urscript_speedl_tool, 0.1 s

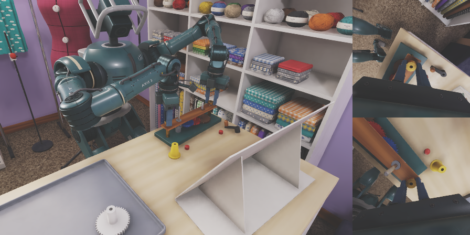R -13 429 703, 1 100 0, 26 0 -97, 25. L 170 430 880, -2 100 -1, 88 1 -47, 25. Base. Camera 520, 2 51 86, 100 -4 0

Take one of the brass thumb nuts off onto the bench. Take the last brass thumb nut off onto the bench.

speedl(in_tool([0.000, 0.000, 0.000, 0.00, 0.00, 0.00]), a=5) # right
rq_move(255) # right
speedl(in_tool([0.000, 0.000, 0.000, 0.00, 0.00, 0.00]), a=5) # left
rq_move(255) # left
set_base([0.000, 0.000, 0.00])
